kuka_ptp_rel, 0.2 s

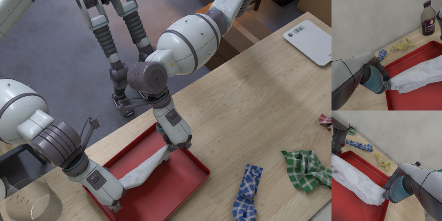R joints 92 66 -61 89 74 -59 10, 817 -477 964, 0 0 -100, 98 20 0, 0, tips 21 48 154, 31 64 155, 6 59 153. L joints 111 0 -86 79 45 -92 89, 790 -249 964, 0 -1 -100, -98 -21 0, 0, tips 20 -44 154, 31 -62 155, 6 -61 154. Torso joints 429. Base. Camera 1067 -472 1790, -41 29 -87, 58 81 0

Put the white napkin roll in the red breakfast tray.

R: PTP_REL {A1 0.40, A2 1.54, A3 -1.92, A4 1.61, A5 0.39, A6 1.40, A7 0.87}
L: PTP_REL {A1 -0.47, A2 0.15, A3 -0.24, A4 1.41, A5 -0.35, A6 -0.64, A7 1.09}
